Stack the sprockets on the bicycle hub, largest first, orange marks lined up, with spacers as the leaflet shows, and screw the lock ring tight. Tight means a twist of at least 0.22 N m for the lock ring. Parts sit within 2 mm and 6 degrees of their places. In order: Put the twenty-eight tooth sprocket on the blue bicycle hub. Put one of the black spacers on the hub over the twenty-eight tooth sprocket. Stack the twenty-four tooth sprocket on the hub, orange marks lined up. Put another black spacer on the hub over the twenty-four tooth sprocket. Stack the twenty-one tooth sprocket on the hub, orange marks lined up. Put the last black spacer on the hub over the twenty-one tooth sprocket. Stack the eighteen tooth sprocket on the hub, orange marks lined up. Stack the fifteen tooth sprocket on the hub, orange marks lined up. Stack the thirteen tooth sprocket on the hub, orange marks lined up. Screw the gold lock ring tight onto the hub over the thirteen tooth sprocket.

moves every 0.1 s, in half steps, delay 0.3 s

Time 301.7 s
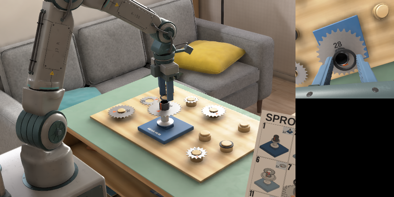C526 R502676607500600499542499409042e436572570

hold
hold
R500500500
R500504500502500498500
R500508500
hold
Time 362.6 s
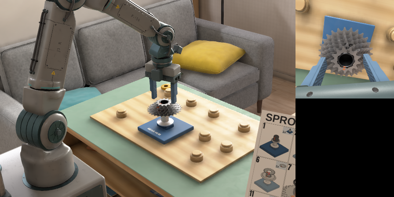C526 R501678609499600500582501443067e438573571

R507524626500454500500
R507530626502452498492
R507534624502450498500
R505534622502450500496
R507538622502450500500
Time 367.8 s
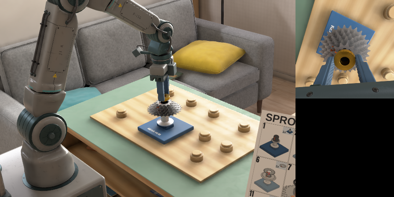C526 R501676607500600500536500593039e441571562

R500504500500500502500
R500506500
R502506500
R500504500
R500504500
R500504500
R500504500
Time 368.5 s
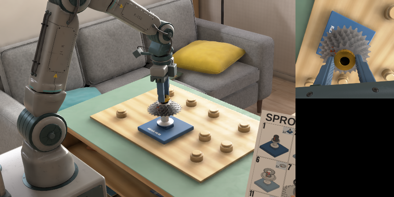C526 R501677607499600500536500593039e442572562

R500504500
R500504500
R500500500
hold
hold
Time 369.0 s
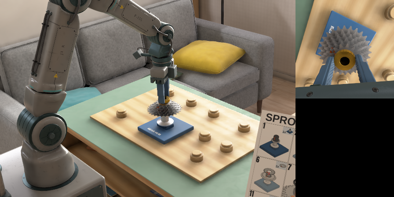C526 R501678607500600500536500593039e442572563

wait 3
R500500500500504500500
R500500500500524500500
R500502500500552498500
R500502500500582498500
R500502500500604500500
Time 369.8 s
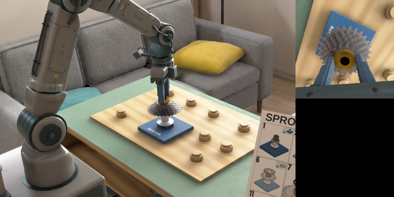C526 R501678607499600500538500593039e442572563

R500502500502616500500
R500502500502618500500
R500502500500618500500
R500502500500618500500
R500502500500618500500
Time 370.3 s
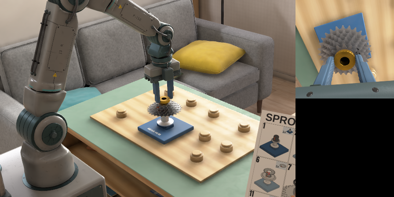C526 R501678607500600500593500538039e441572565

R500502500502616500500
R500502500502616500500
R500502500500618500500
R500502500500618502500
R500502500502618502500
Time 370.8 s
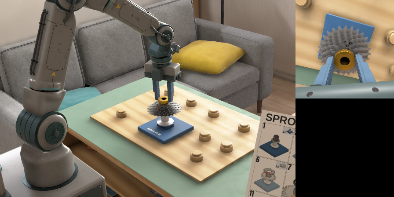C526 R501678607500600500581500441039e439572567

R500502500502618500500
R500502500502618500500e487504520
R500502500502618500500
R500502500502618500500
R500502500502618500500
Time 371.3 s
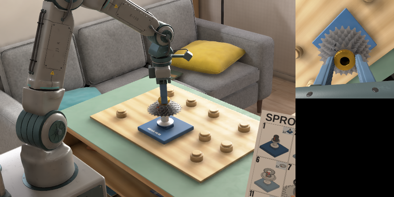C526 R501678607500600499492499400039e436573571

R500502500502616500500
R500502500502616498500
R500502500500618498500
R500502500500618500500
R500502500500614500500
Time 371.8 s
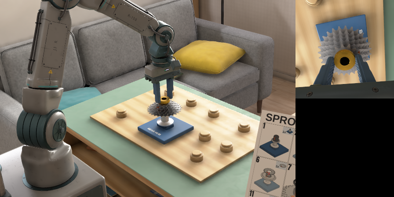C526 R501678608499600500411499454039e434574576

R500502500500598498500
R500502500500574498500e485508523
R500502500500542500500
R500502500500516500500
hold
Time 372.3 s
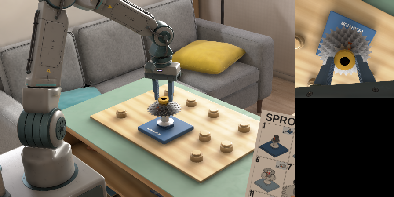C526 R501678608500600500410500544039e430575581

hold
R500502500500474500512
R500502500500446500500
R500500498500414500500
R500498498498392500500
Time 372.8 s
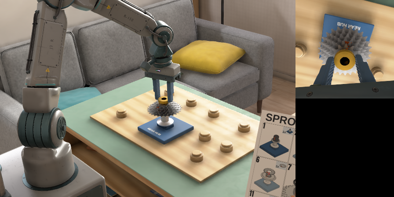C526 R501678608500600500416500555039e429576583

R500498500498380500500
R500500502500378500500
R500500500500380500500
R500500498500380500500
R500500500500380500500
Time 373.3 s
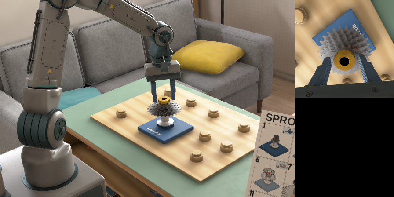C526 R501678608500600500403500474051e432574578

R500500500500378500500
R500500500500378500500
R500498500500378500500
R500500500500380500500
R500500500500380500500
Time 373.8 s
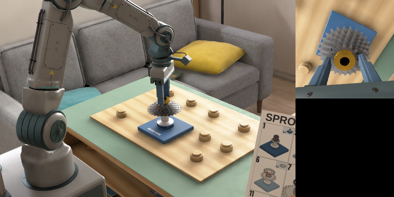C526 R501678607500600500474500403051e435573572

R500500500500380500500
R500500500500378498500
R500500500500378498500
R500500500498380500500
R500498500498380500500
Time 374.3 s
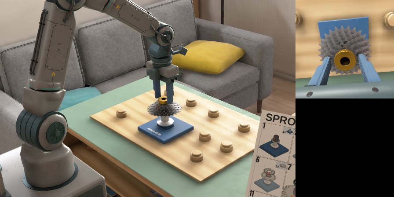C526 R501678608500600500571500429051e438572568

R500500500500378500500
R500500498500378500500e504498492
R500500500500380498500
R500500502500380498500
R500500500500380500500
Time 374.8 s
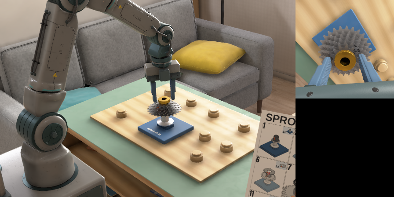C526 R501678607500600500596500527051e440572565

R502498498500378500500
R500500500500384500500
R500500500500414498500
R500500500500448498460
R500500500500478500460
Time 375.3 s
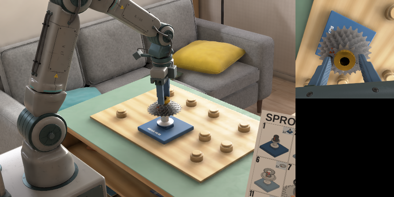C526 R501678607500600500525500597051e442572562

R500500500500492500461
hold
R500500500500504500500
R500500500500526500500
R500500500500554500500
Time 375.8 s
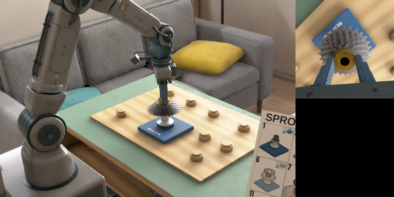C526 R501678607500600500492500600038e443572561

R500500500500586500500
R500500500500608502500
R500500500500620502500
R500500500500622500500
R500500500500622500500
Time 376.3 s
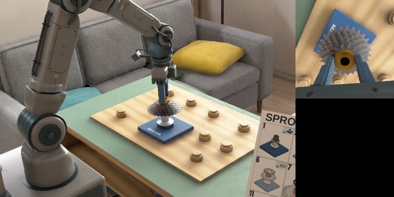C526 R501678607501600500534500594038e442572562

R500500500502622500500
R500500500502624500500
R500500500502624500500
R500500500502624500500
R500500500502622500500e487502518
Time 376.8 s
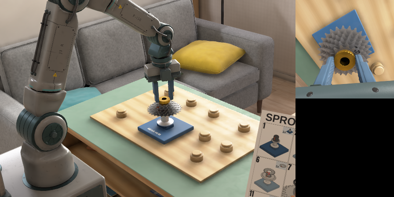C526 R501678607500600500599500516038e441572565

R500500500502622500500
R500500500500622500500
R498500500502624502500
R498500500502624500500
R498500500502624500500
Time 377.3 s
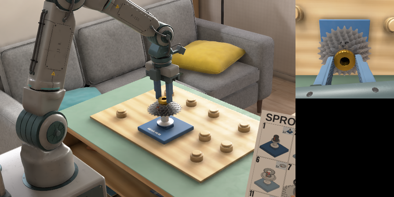C526 R501678607500600500562499422038e438572569

R498500500502624500500
R498502500502624502500
R500502500504622500500
R500502500504622500500
R500502500502622500500
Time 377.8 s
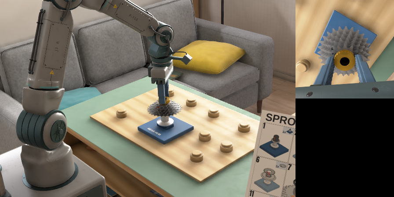C526 R501678607500600499461499408038e435573573

R500502500502624498500e481506525
R500502500502620498500
R500502500502602498500
R500502500500576498500
R500502500500542498500
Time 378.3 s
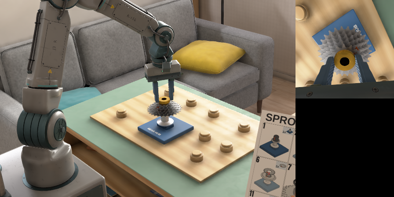C526 R501678607499600500401499489038e432574578

R500502500500516498500
hold
hold
R500500500500474500512
R500500500500446500500
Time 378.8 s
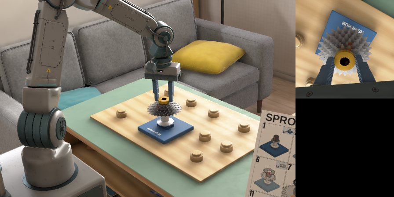C526 R501678607500600500406500535038e430575581

R500500500500412498500
R500500500500388498500
R500500500500374498500
R500500500500372500500
R500498500500372500500
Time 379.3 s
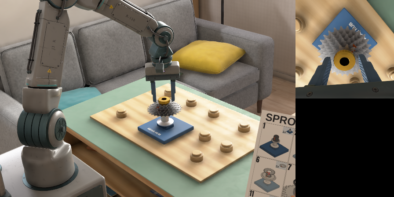C526 R501679608500600500400500492050e431575579

R500498500498372500500
R500500500498372500500
R500500500500372500500
R500500498500374500500
R500500498500374500500
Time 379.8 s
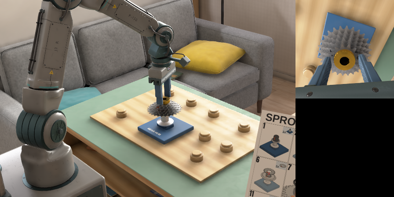C526 R501679607500600500463500407050e435573573

R500500500500372500500
R502500502500372500500
R500500500500372498500
R500500500500372498500
R500500500498372498500
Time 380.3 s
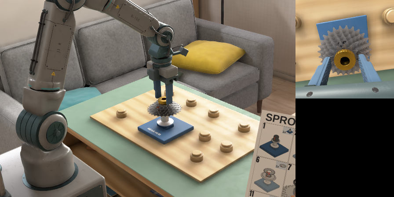C526 R501679607499600500566500425050e438572569

R500498500498372500500
R500500500498372500500e504500494
R500500500500372500500
R500500500500372500500
R500498498500372500500
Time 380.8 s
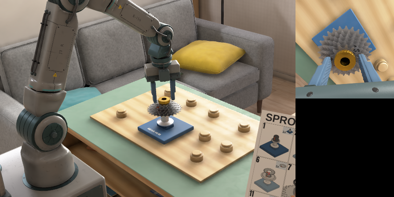C526 R501679607500600500597500526050e441572565

R500498498500372498500
R500500500500380498500
R500500500500410500500
R502500500500446500460
R500500500500476500460
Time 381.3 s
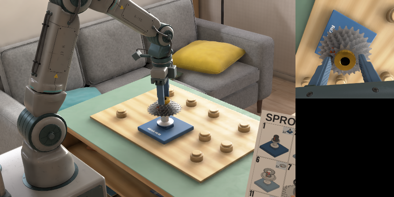C526 R501678607500600500520500598050e442572562

R500500500500492500490
R500500500500500500490
R500500500500506500490
R500500500500526500500
R500500500500552500500
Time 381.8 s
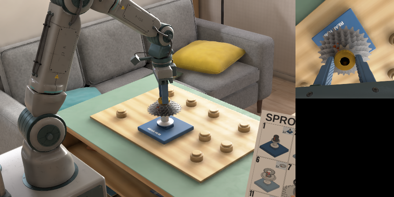C526 R501679607500600500485500599039e443572561

R500502500500584500500
R500502500500608500500
R500502500500620500500
R500502500502624500500
R500502500502624500500
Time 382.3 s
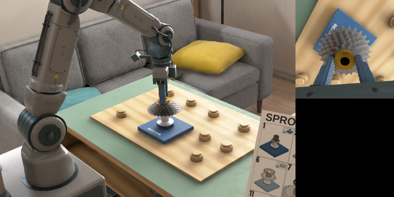C526 R501679607500600500528500596039e443572562

R500502500502624500500
R500502500502622500500
R500502500502622500500
R500502500500624500500
R500502500500624502500
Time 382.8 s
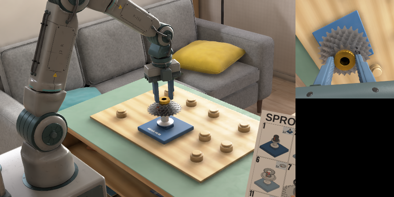C526 R501679607500600500597500522039e441572565

R500502500500624502500e489502520
R498502500502622502500
R498502500502622502500
R498502500502624500500
R498502500502624500500
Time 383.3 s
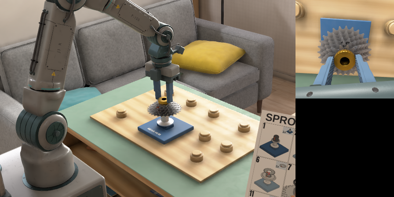C526 R501679607500600499567499425039e438572568

R498502500502624500500
R498502500504622502500
R498502500504622500500
R500502500502624500500
R500502500502624498500e483504523
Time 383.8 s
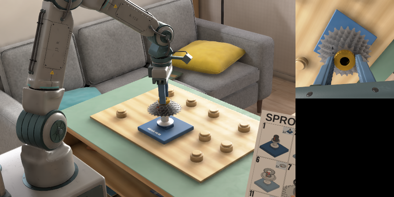C526 R501679607500600499467499406039e436573572

R500502500502624498500
R500502500502618498500
R500502500500600498500
R500502500500576498500
R500502500500544500500
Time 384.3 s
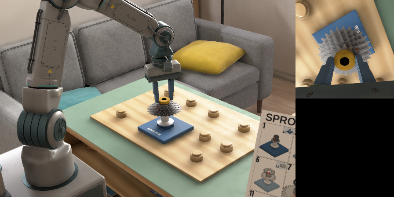C526 R501679607499600500401499483039e433574577

hold
hold
hold
R500502500500474498512
R500502500498446498500
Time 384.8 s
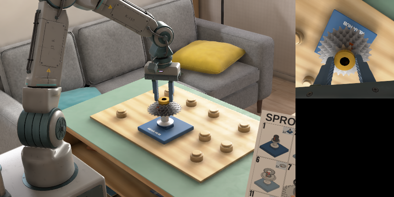C526 R501679607500600500404500529039e431575581

R500502500498414500500
R500500500500394500500
R500500500500384500500
R500500498500382500500
R500498500500382500500
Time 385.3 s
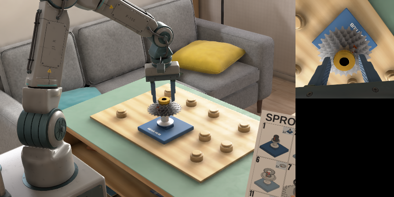C526 R501679608500600500401500487051e432574579

R502498500500382500500
R500500500500382500500
R500500500500382500500
R500500500500382500500
R500498500500380498500
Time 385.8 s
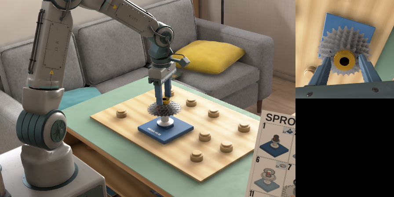C526 R501679607500600500459500409051e435573573

R500500500500380498500
R500500500498382500500
R500500500498382500500
R500500500500382500500
R500500500500382500500
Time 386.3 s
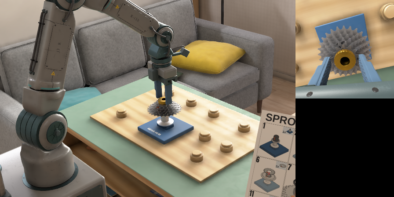C526 R501679607500600500558500418051e438572569

R500500498500382500500e504500494
R500500500500382500500
R500500500500382498500
R500500500500382498500
R500500500500382498500
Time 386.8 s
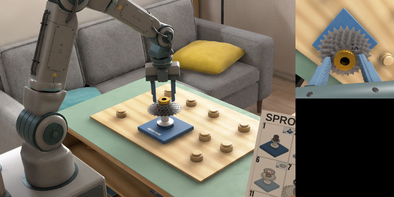C526 R501679607499600500600501507051e440572566

R500500500498382500500
R500498500498388500500
R500500500500416500500
R500500500500448500460
R500500500500476500460
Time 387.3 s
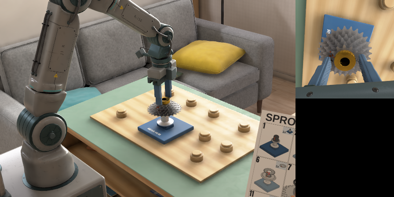C526 R501679607500600499546501589051e442572563

R500500500500492500460
R500500500500500500490
R500500500500506500490
R500500500500526500490
R500500500500552500500
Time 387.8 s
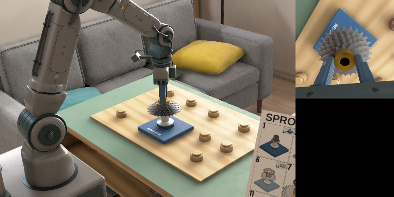C526 R501679607500600500515501599038e443572562

R500500500502584500500
R500500500502608500500
R500500500502620500500
R500500500502624500500
R500500498500624500500
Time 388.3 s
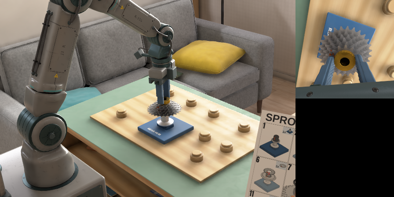C526 R501679607500600500554501584038e442572563

R500502498500624500500
R500502498500622500500
R500502498500622500500
R498502498500622500500
R498502498502624500500
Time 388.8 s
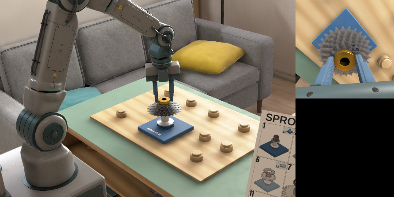C526 R501679608500600500600500493038e440572566

R498502498502624500500
R498502498502624502500e487502520
R498502500502622502500
R498502500502622502500
R498502500502622502500
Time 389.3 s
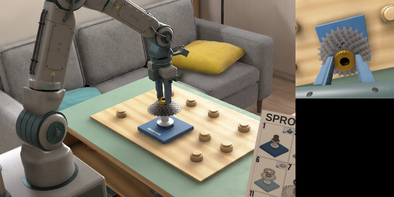C526 R501679607501600500542500409038e438572569

R498502500502624500500
R498502500502624500500
R498502500502624500500
R498502500502622500500
R498502500502622500500
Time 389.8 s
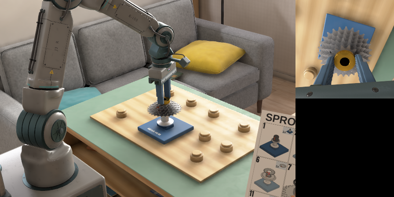C526 R501679607500600499441499419038e435573574

R500502500502622498500
R500502500500620500500
R500502500500602500500e483510529
R500502500500576500500
R500502500500542500500
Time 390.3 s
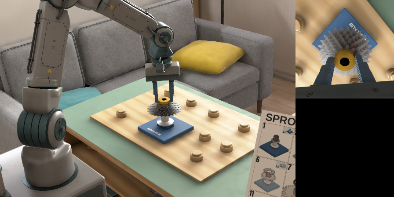C526 R501679607500600500401500512038e432574579

hold
hold
R500502500500500500500
hold
hold
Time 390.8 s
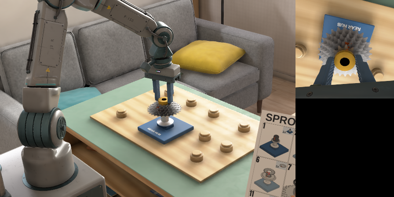C526 R501679607500600500416500555038e429576583

R500502500500474500512
R500502500500444500500
R500502500500410500500
R500500500500388498500
R500498500500374498500
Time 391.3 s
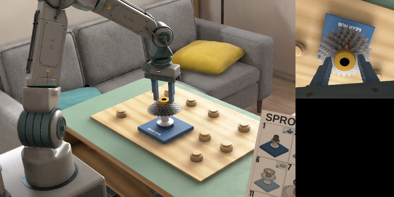C526 R501679607500600500411500546050e429576583

R500498500500372500500
R502500500500372500500
R502500500500372500500
R500500500500372500500
R500500500498372500500
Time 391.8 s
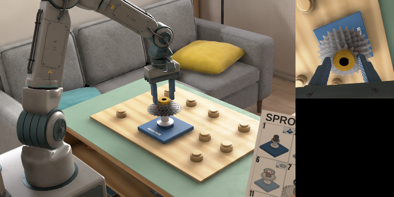C526 R501679607500600500413500451050e433574576

R500500500498372500500
R500498502500372500500
R500498500500374500500
R500500500500374498500
R500500500500372500500
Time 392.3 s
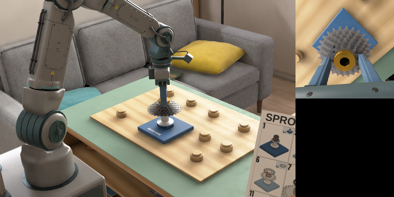C526 R501679607500600500505500400050e437573571

R500500500500372500500
R500500500500372500500
R500500500500372498500
R500500500498372498500
R500500498498372498500e504500494
